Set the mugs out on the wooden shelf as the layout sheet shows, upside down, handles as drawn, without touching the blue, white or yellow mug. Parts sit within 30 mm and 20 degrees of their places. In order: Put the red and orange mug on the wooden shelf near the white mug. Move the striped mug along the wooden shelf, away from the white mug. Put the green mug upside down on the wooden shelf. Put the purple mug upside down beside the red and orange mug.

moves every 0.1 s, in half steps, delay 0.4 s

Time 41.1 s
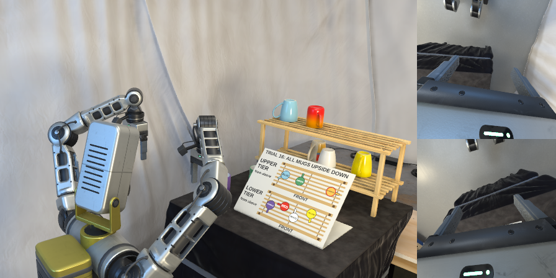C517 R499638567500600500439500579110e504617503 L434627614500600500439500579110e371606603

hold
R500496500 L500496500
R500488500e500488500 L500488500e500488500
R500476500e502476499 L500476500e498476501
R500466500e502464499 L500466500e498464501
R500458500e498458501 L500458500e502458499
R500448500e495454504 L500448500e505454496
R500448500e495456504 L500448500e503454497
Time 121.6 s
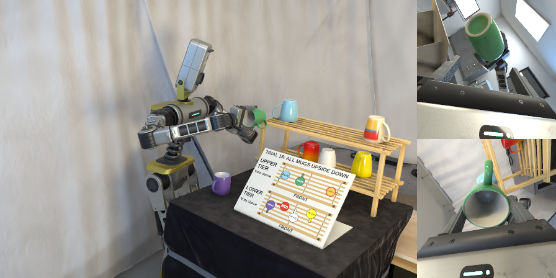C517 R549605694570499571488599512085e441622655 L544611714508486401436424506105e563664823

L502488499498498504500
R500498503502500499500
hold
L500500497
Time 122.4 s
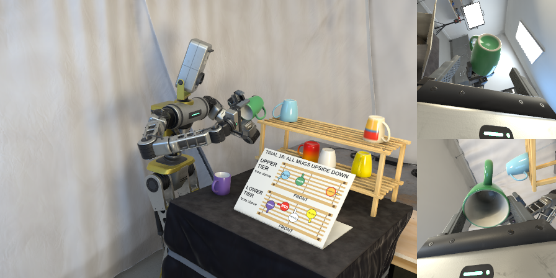C517 R545596688564466570512593534085e441633656 L546595708520486403451413502105e563657800

L512492441
L511494450
L508494462
L505496475
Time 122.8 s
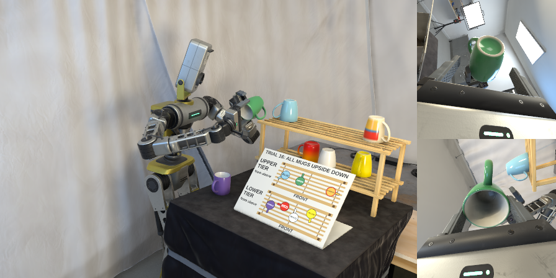C517 R545596687564466570512593534085e441633656 L548594699520487403451413502105e562656796

L503498487
hold
hold
L500500503500500500460
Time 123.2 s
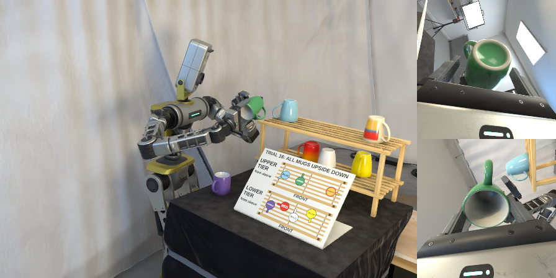C517 R545596687564466570512593534085e441633656 L550593690520486403451413502105e560652789

L500500503500500500460
L500500500500500500465
L500500500
hold
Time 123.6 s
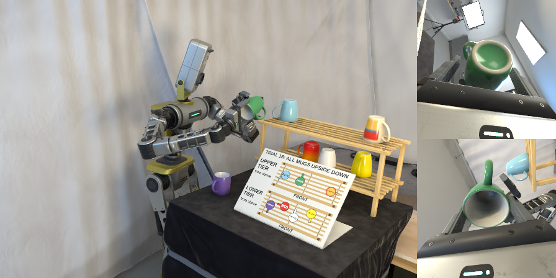C517 R545596688563466570512593534085e441633656 L551593688520486403451413502105e560652788

hold
R500498500502500499521
hold
R500502500
hold
R497502500
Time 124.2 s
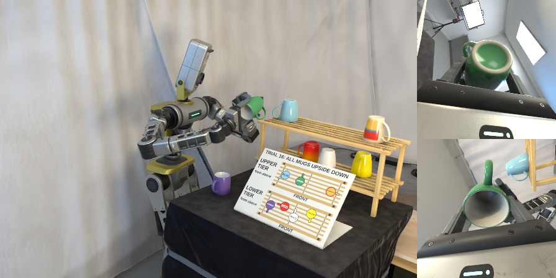C517 R545596687564466570512593534085e441633656 L551593688520486403451413502081e560652788

hold
R495502494
R489506486
R477514475498500501500
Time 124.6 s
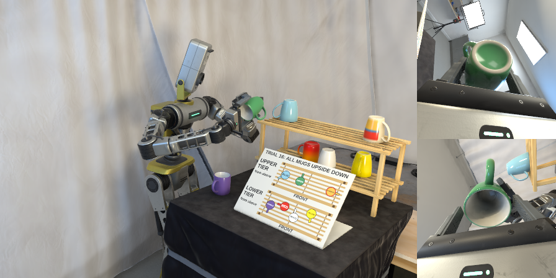C517 R545596687563466569513593535106e441633656 L551593688520487403452413502081e560652788

R467520465e467490501
R459532459494500505500 L493490498499502496500
R453548461489502512500 L486480496494508489500
R455558467485502517500 L475464492491516479500
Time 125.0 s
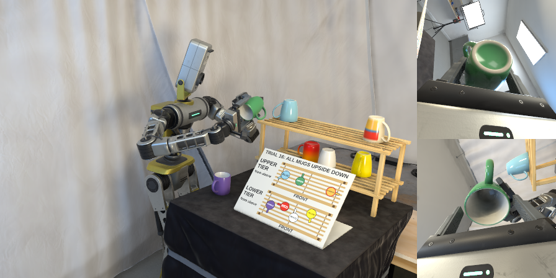C517 R544596686563466569513593535106e440633656 L551593688520487403451413502081e560652788

R462554479483502517500 L463446489486522467500
R478540489487502513500 L463434489486526457500
R490518498 L474436490489526455500
R498504501498500501500 L500446497496520457500
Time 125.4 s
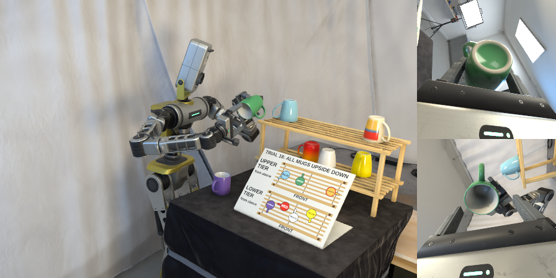C517 R535604678565472570508595530106e430631657 L549591688517484403448415505081e561651788

L531462506504510463500
R500498500 L563480513513496471500e524372576
L592498518525484480500e508386573
L611514523533472486500e499412565
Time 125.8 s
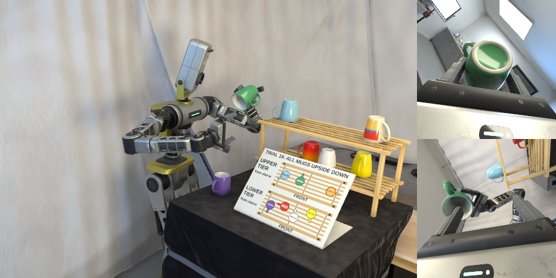C517 R530612675568484571500597522106e424629658 L542579685493474404429434523081e567636792

L619526529538462492500e495438548
L618536530542458497500e491450530
L616540532543454499500
L609544532543452499500
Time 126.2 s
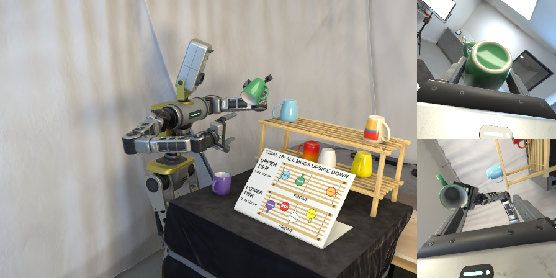C517 R530612675568484571500598522106e424629658 L554575687489486402416449517081e573610807

L603544535540452498500
L597542537540450498500
L593540538540450498500
L587538540537448498500
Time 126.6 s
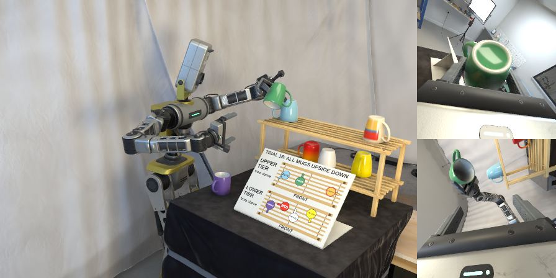C517 R530612675568484571500598522106e424629658 L579582693519516403415454476081e571598815

L585538544536446496500
L582536549532446495500
L579532552528444493500e476488445
L576528554522444492500e476496442
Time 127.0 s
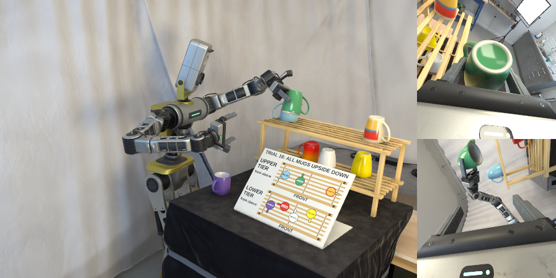C517 R530612675568484571500598522106e424629658 L601591701551542425431468435081e568591811

L568522555518446490500e478508441
L556520550512452490500e481514448
L540510537505464491500
L523504522502478493500
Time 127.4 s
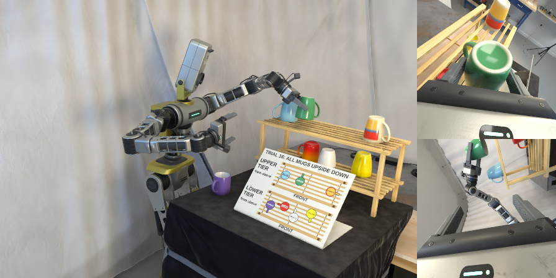C517 R530612675568484571500598522106e424629658 L620600712576554463463489408081e563587800

L508502509
hold
hold
hold
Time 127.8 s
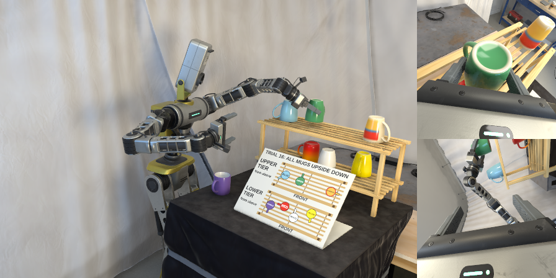C517 R530612675568484571500598522106e424629658 L632603722586551496496499400081e559589790

L500510500
L500524500
L500530500
L500528500
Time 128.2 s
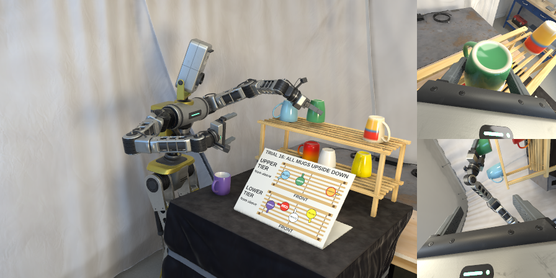C517 R530612675568484571500598522106e424629658 L633604723587550500500500400081e559590789

L499522498
L499514498
hold
L498504501
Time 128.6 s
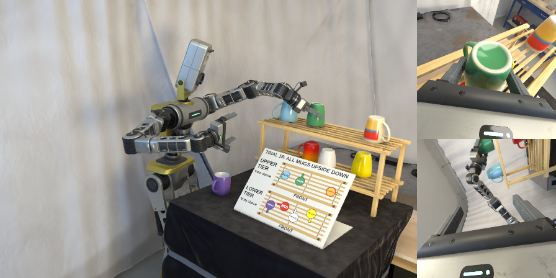C517 R530612675568484571500598522106e424629658 L633609723587550500500500400081e560592790

hold
hold
L500498500500500500500
hold
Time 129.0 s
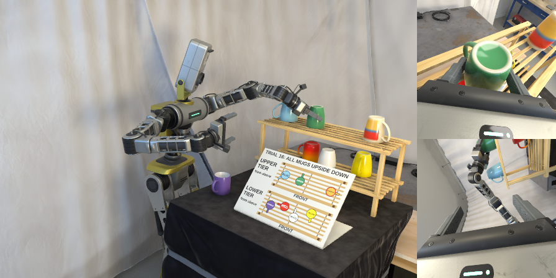C517 R530612675568484571500598522106e424629658 L633611723587549500500500400081e561593790

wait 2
L500500500500500500521
hold
L498502501
L497504500500500503500
hold
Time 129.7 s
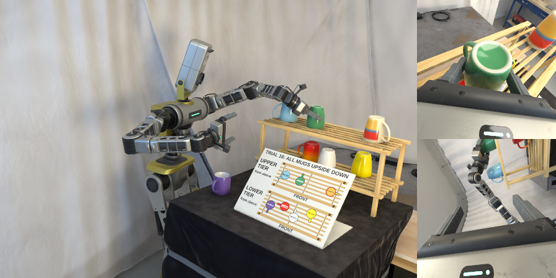C517 R530612675568484571500598522106e424629658 L633611723587549500499500400081e561593791

hold
L497498500
L490492500500500497500
L477484501
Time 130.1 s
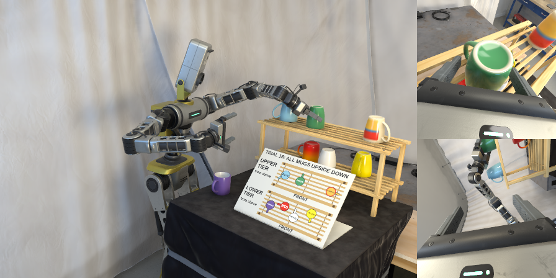C517 R530612675568484571500598522106e424629658 L633611723586550500500500400102e561593791

L462476500
L446470497498500501500
L428472491495496507500
L411482485490490513500
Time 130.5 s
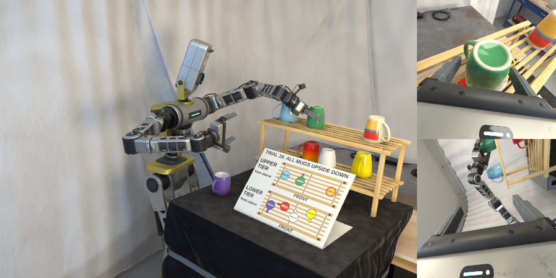C517 R530612675568484571500598522106e424629658 L632610723587549500500500400102e561592791

L392498475483484524500
L380516467477478535500e468488461
L373536467474474544500e472498456
L369552470474470547500e480510462
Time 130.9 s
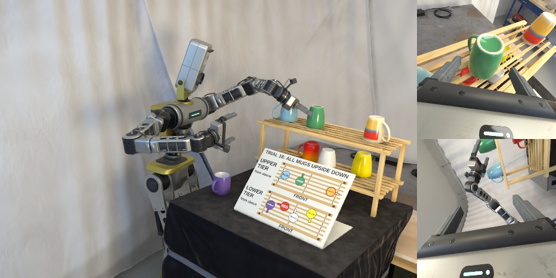C517 R530612675568484571500598522106e424629658 L621605723586551500501498400102e559587793

L372566473474468550500e490520469
L375572473472468551500
L379580472472468551500
L383586471472466551500
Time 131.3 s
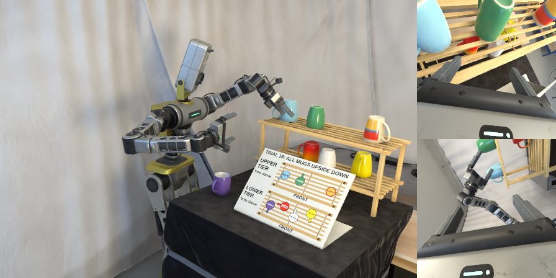C517 R530612675568484571500598522106e424629658 L592609716569573502521483404102e553585786

L387588466472464551500
L390588461471464550500e521560491
L394590455470466548500e522564495
L397590453470464545500e519572495
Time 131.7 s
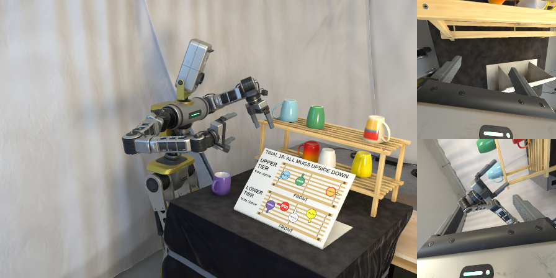C517 R530612675568484571500598522106e424629658 L569623711542591499546478414102e553591781

L403588450471464544500e516578497
L408586451472466541500e512576498
L425570458475472533500
L446552469482478525500
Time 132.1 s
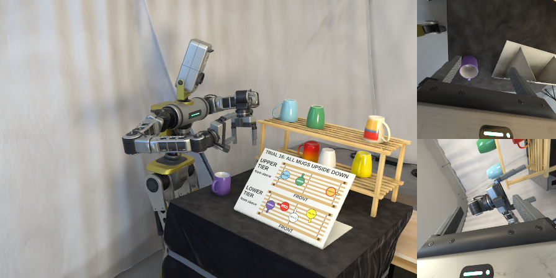C517 R530612675568484571500598522106e424629658 L542644702506598483576484437102e558603779

L469530481489486514500
hold
hold
hold
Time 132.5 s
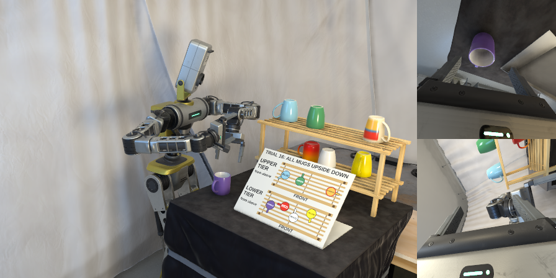C517 R530612675568484571500598522106e424630658 L524660693487593465591497458102e560618778

L498516494
L494530487
L492544481
L492550478
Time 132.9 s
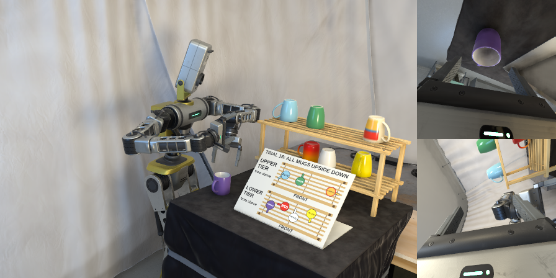C517 R530612675568484571500598522106e424630658 L522662691485591461593500462102e560622778

L492548481
L493542482
L494532487
L495520491
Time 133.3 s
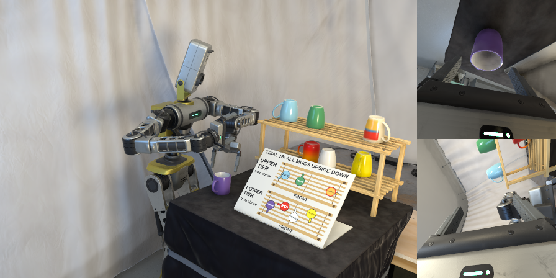C517 R530612675568484571500598522106e424630658 L521669688484591461593500462102e558625776

L499508496
hold
hold
L500500500500500500460
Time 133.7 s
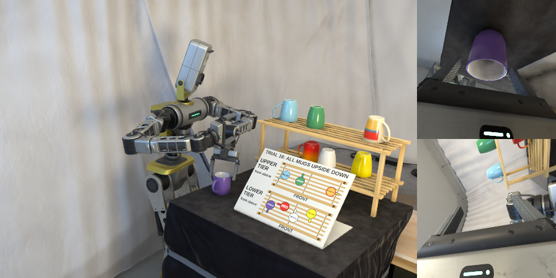C517 R530612675568484571500598522106e424630658 L519677685484591461593500462102e555630773

L500500500500500500460
L500500500500500500460
L500500500500500500490
L500498500500500500490
L500490500500500500490
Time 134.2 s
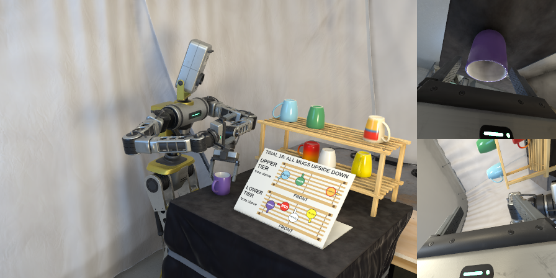C517 R530612675568484571500598522106e424630658 L519678684484591461593500462093e555631773

L500478500
L500464500
L500458500
L500462500
L500470500
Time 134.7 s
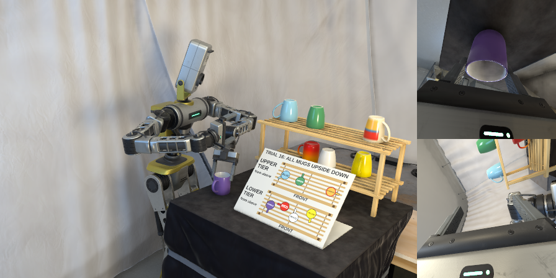C517 R530612675568484571500598522106e424630658 L519678685484591461593500462076e555631773

L498482501
hold
L500498500
hold
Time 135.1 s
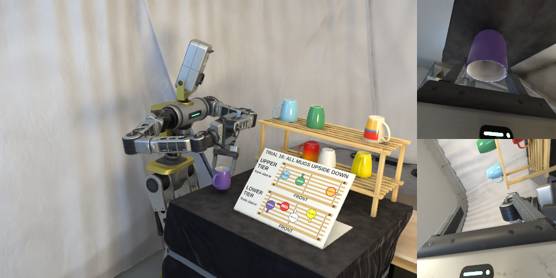C517 R530612675568484571500598522106e424630658 L519670685484591461593500462076e555627772

hold
hold
R481514477507502499496 L511468507496500493500e509472508
R459528453516504500500 L527434514493498482500e513450513
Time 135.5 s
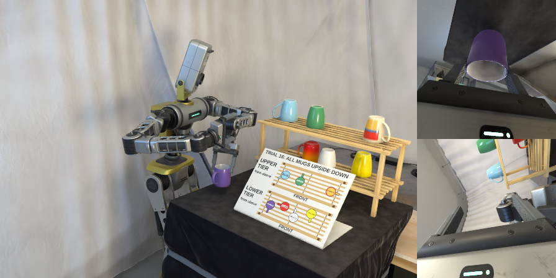C517 R530612675568484571500598522106e424630658 L519668685484591461593500462076e555626772

R437524438524504501500 L542406517490496475500e515434519
R429508439530500502500 L548394518489498470500e513428525
R446476462531494503500 L561386515486498470500e511426530
R477448493533488506500 L566386511486500470500
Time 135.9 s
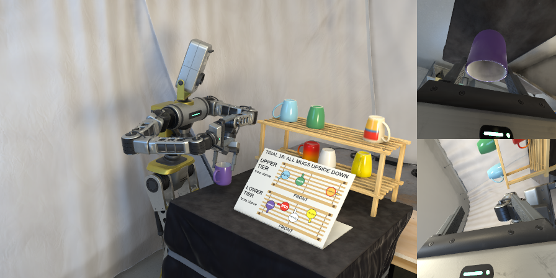C517 R527614671569481570500597526102e423629658 L521664685488591459593495462076e556624773

R526438528530482509500 L570384507486500470500
R569450550524476511500 L572386506486500473500
R598470557521476514500 L573388505484500474500
R612488555522480518500 L575390503483500476500
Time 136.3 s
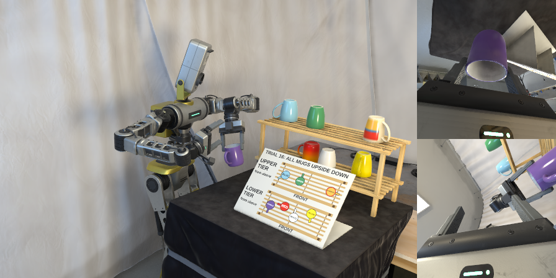C517 R515613661569468565498589546102e415627661 L532641689508587451590472466076e559609778

R616504547523484522500 L569390503483500476500e498456530
R611512538525488524500 L565396504483500476500e497460528
R593512525522494524500 L552416504486500480500e498472523
R568510514518500519500 L535440502490500488500e499484514
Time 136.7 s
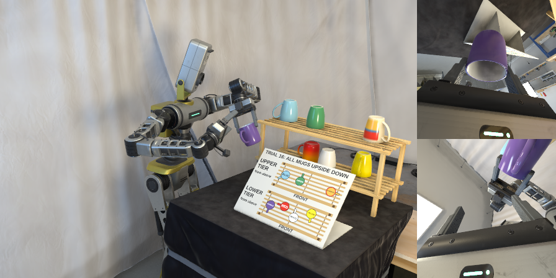C517 R531604671561461569481578560102e426631658 L548617690525578442582451469076e560598785

R535508505509502511500 L517466502494500492500
hold
hold
hold
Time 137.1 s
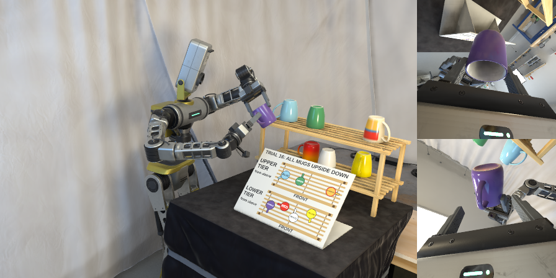C517 R552605678562459567464562570102e447636656 L561597690535567434573437475076e559590790

R510492512
R524484527
R534478539 L500498500
R537474542501500502500
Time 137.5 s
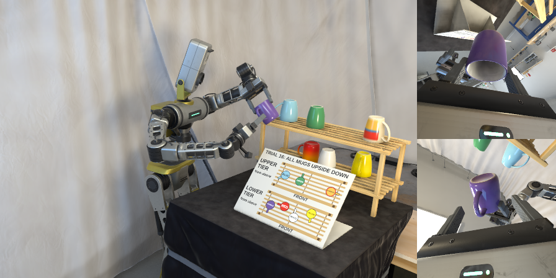C517 R555606679564460566463559572102e450636657 L562595690537565433572435476076e559589791

R536474541
R532478536 L498498501499500498500
R524484527
R517490517
